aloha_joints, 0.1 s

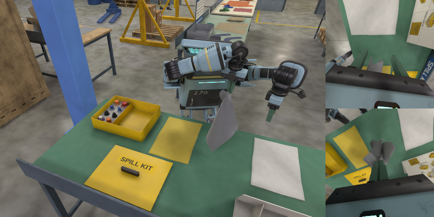R joints 147 5 -77 76 117 -112 115, 424 15 432, 0 -2 -100, 58 82 -1, 2. L joints 141 25 -88 68 -73 110 98, 563 177 376, -1 1 -100, 78 -63 -1, 67. Torso joints 407. Base. Camera 1323 -366 996, -81 4 -59, 5 100 -1
[2.467, 0.435, -1.528, 1.193, -1.273, 1.926, 1.710, 0.61, 2.573, 0.091, -1.337, 1.324, 2.048, -1.957, 2.001, 0.02, 0.407, 0.000, 0.000, 0.000]

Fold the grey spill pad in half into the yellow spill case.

[2.504, 0.468, -1.623, 1.185, -1.231, 1.876, 1.724, 0.61, 2.610, 0.101, -1.395, 1.316, 2.067, -1.933, 1.830, 0.01, 0.407, 0.000, 0.000, 0.000]
